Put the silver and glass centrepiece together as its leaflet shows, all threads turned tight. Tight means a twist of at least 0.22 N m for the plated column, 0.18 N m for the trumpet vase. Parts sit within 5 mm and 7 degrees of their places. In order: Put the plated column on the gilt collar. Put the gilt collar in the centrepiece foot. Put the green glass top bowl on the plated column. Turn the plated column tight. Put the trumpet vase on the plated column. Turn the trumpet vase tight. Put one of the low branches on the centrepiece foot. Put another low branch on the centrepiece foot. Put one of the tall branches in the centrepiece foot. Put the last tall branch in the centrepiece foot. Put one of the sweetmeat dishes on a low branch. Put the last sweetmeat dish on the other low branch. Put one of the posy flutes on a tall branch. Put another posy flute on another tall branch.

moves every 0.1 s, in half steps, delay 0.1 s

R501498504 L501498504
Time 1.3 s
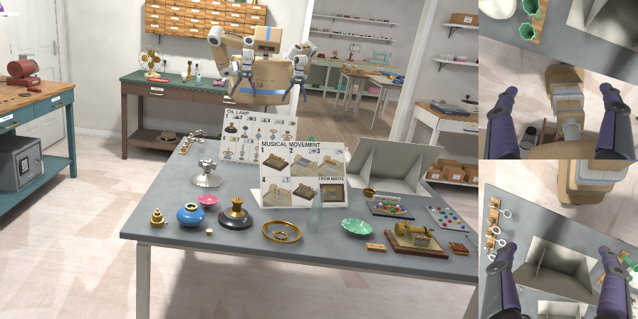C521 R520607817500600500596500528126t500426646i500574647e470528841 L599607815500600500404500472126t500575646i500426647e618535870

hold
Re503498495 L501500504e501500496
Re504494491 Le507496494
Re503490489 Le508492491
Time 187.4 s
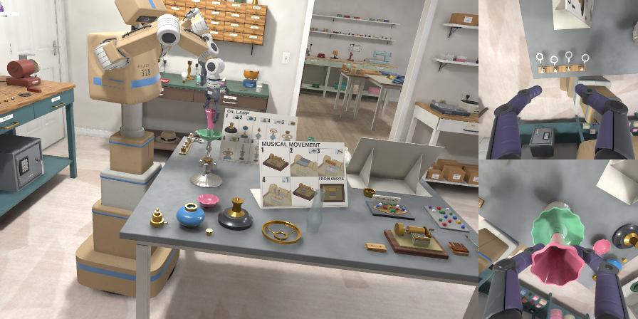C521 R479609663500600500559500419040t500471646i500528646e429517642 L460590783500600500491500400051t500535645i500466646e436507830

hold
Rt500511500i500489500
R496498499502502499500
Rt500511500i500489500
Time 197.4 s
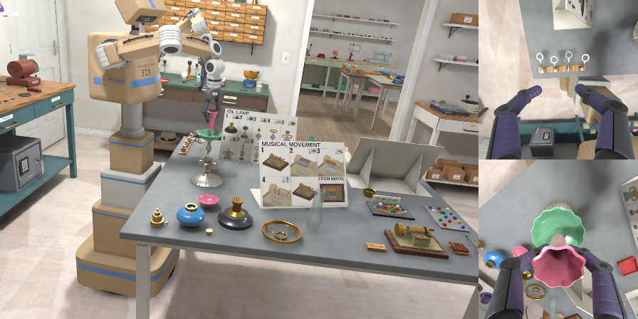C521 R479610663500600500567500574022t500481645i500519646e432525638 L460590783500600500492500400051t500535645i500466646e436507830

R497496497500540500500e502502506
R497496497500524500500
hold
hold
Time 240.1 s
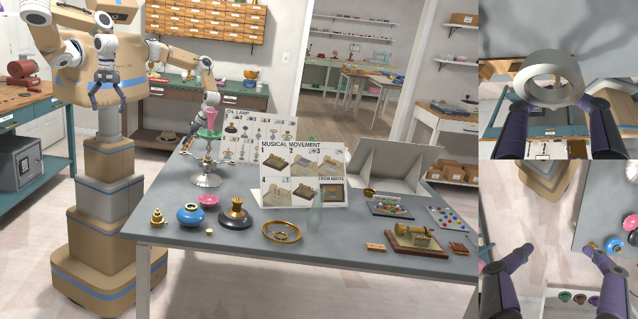C521 R384591597500600500600500502077t500453646i500547647e335507574 L441671752450586503493500400007t500511645i500488646e458567778

L498494501
hold
hold
L502474491501496498500
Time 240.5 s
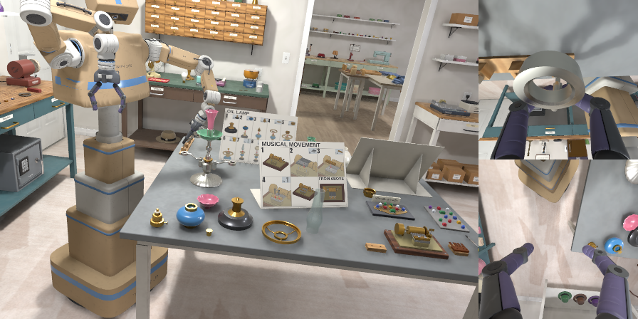C521 R384591597500600500600500502077t500453646i500547647e335507574 L441670752450586503493500400007t500511645i500488646e458566779

L506448479503490495500
L515430460502480493500
L525424443504470493500
L532428430504464493500
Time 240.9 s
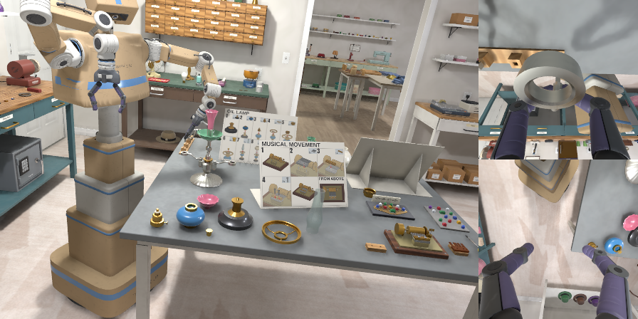C521 R384591597500600500600500502077t500453646i500547647e335507574 L444659746453588500504502400007t500511645i500488646e458561781

L535434421504460493500
L540446417504458493500
L546458416503456495500
L551470412501454496500
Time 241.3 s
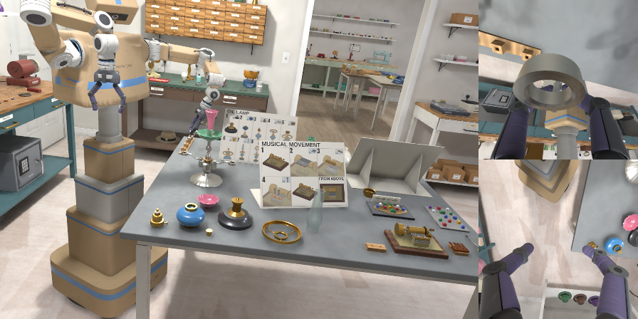C521 R384591597500600500600500502077t500453646i500547647e335507574 L453647729459591490533504406007t500511645i500488646e459556779

L553480411501452496500
L555488411501452496500e513500446
L557496410499450496500
L558504414497450497500
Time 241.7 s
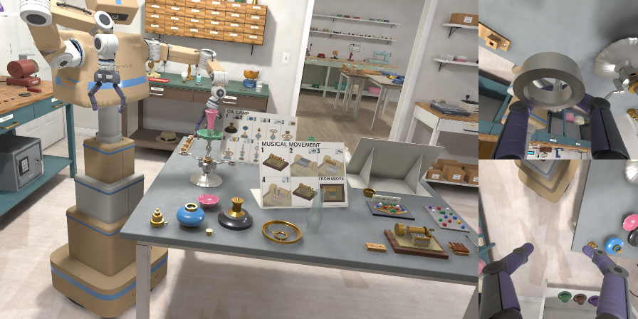C521 R384591597500600500600500502077t500453646i500547647e335507574 L465644711467592478563504422007t500511645i500488646e462556770

L558510414496448499500
L558514412496450499500
L552520414494450502500
L541524419494454502500
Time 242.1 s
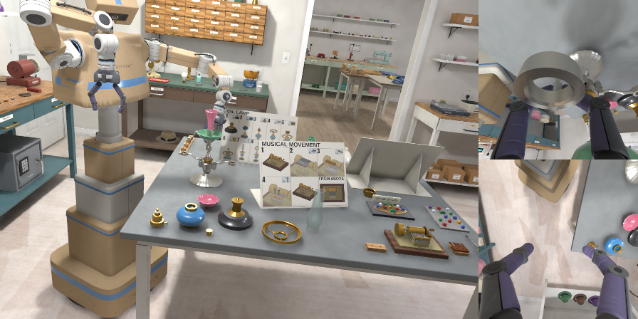C521 R384591597500600500600500502077t500453646i500547647e335507574 L478647692477591465586503450007t500511645i500488646e463560758

L529524429494462502500
L513518446496478499500
L500512463
L491506476499498498500
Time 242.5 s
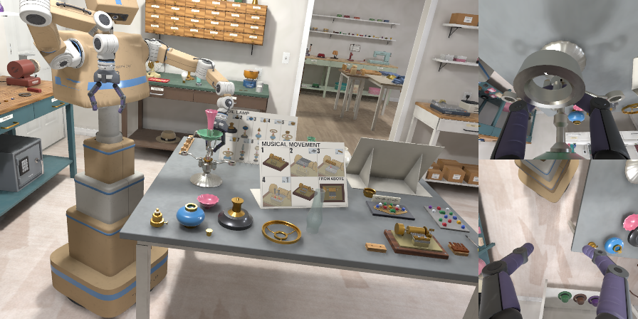C521 R384591597500600500600500502077t500453646i500547647e335507574 L484652678483589458595504470007t500511645i500488646e462566747

L492502486
L496500493
hold
hold
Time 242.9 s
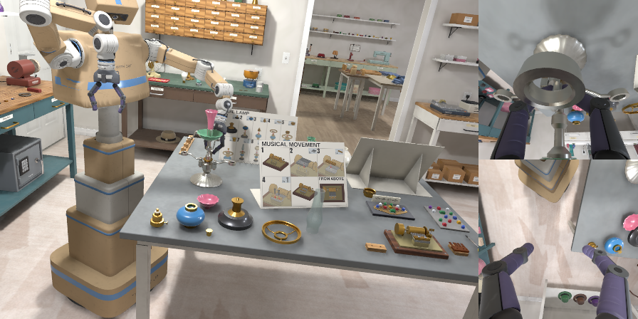C521 R383591597500600500600500502077t500453646i500547647e335507574 L483653675484589458595503470007t500511645i500488646e461567743

L497496503
hold
hold
L496500495
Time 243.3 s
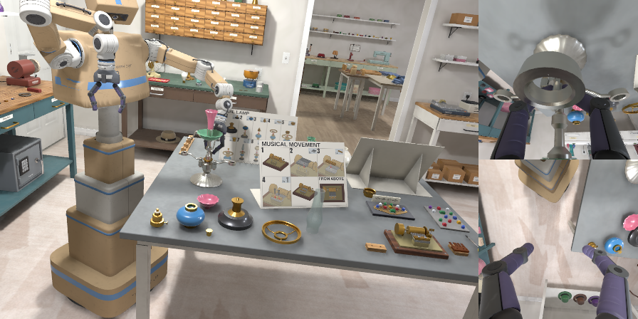C521 R384591597500600500600500502077t500453646i500547647e335507574 L483653675484589458595503470007t500511645i500488646e461567743

L495502489
L492504488
L494504493
L497504497
